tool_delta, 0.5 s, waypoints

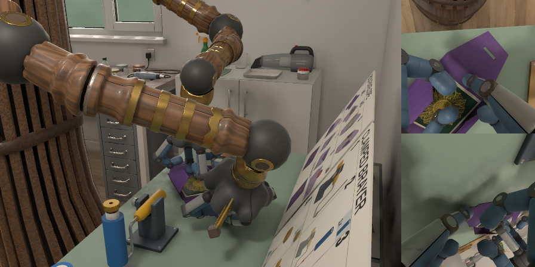R 38 458 742, -20 79 58, -25 -62 75, 16, tips 0 -2 180, 34 0 133, 0 34 132, -34 0 132. L -38 457 966, -10 95 29, -31 -31 90, 15, tips 0 0 178, 34 0 132, 0 -34 132, -34 0 132. Base. Camera 475, -1 35 94, 100 2 0

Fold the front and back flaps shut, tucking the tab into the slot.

R499503497488500500499t500500500i500500500m501500501r500500500 L500499507500500500499t500499500i500500500m500500500r500500500
